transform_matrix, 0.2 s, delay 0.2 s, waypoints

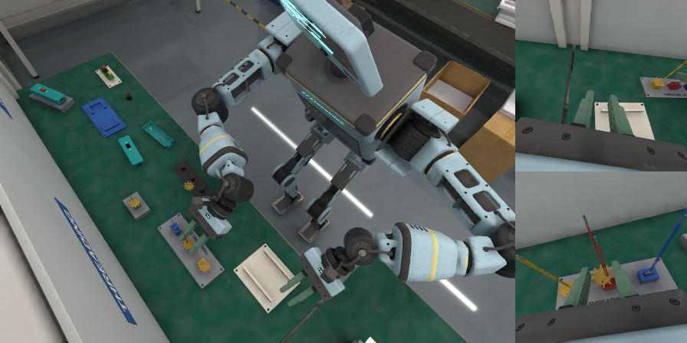R 692 30 871, 81 -1 -58, -1 -100 0, 35. L 586 310 922, 80 -16 -57, -20 -98 0, 24. Base. Camera 768 334 1702, -38 -37 -85, -75 66 6
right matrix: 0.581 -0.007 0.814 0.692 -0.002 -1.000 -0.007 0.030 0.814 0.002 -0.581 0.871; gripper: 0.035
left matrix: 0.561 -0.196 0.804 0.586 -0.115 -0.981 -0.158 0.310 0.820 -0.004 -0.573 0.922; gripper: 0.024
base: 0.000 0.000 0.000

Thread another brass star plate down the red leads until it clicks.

right matrix: 0.582 -0.007 0.813 0.692 -0.002 -1.000 -0.007 0.030 0.813 0.003 -0.582 0.857; gripper: 0.000
left matrix: 0.558 -0.193 0.807 0.586 -0.114 -0.981 -0.156 0.310 0.822 -0.005 -0.569 0.921
